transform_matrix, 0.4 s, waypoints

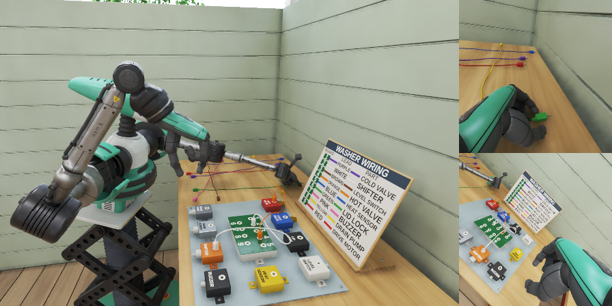R 428 -390 379, -1 0 -100, 85 53 -1, 16, tips 15 25 124, 15 68 126, 7 43 74, -10 40 66, -21 39 60. L 752 380 14, 65 29 -70, 41 -91 -1, 14, tips 16 -26 125, 15 -67 125, 7 -43 74, -10 -40 66, -21 -39 60. Base. Camera 593 -904 594, -14 94 -32, 99 15 0
right matrix: -0.528 0.849 -0.010 0.428 0.849 0.528 -0.002 -0.390 0.003 -0.010 -1.000 0.379; gripper: 0.016; thumb: 0.015 0.025 0.124; index: 0.015 0.068 0.126; middle: 0.007 0.043 0.074; ring: -0.010 0.040 0.066; little: -0.021 0.039 0.060
left matrix: 0.644 0.410 0.646 0.752 0.285 -0.912 0.294 0.380 0.710 -0.005 -0.705 0.014; gripper: 0.014; thumb: 0.016 -0.026 0.125; index: 0.015 -0.067 0.125; middle: 0.007 -0.043 0.074; ring: -0.010 -0.040 0.066; little: -0.021 -0.039 0.060
base: 0.000 0.000 0.000

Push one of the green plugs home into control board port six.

right matrix: -0.528 0.849 -0.010 0.428 0.849 0.528 -0.003 -0.390 0.003 -0.010 -1.000 0.379; middle: 0.006 0.043 0.073; little: -0.021 0.039 0.059
left matrix: 0.642 0.418 0.643 0.752 0.291 -0.909 0.300 0.381 0.709 -0.005 -0.705 0.013; gripper: 0.002; thumb: 0.015 -0.035 0.125; index: 0.015 -0.059 0.126; little: -0.022 -0.039 0.059
